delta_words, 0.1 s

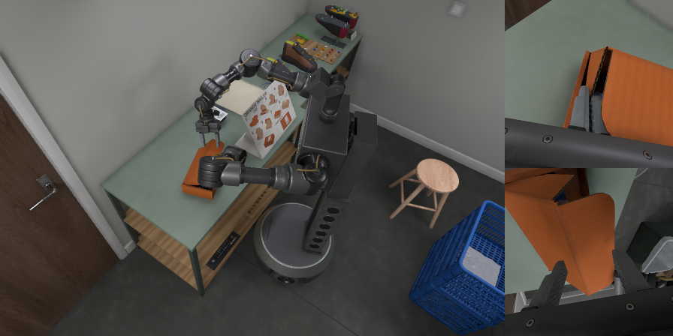R -130 1208 1038, 13 90 -41, 96 -22 -18, 62. L -155 1306 891, -71 68 18, 19 -6 98, 3. Base. Camera 1443, 5 80 60, 100 -6 0

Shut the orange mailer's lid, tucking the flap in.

R left 12 down 11 near 17 tipnear 2 cw 6 tipright 5 L right 1 tipaway 0 open 2 B500500500
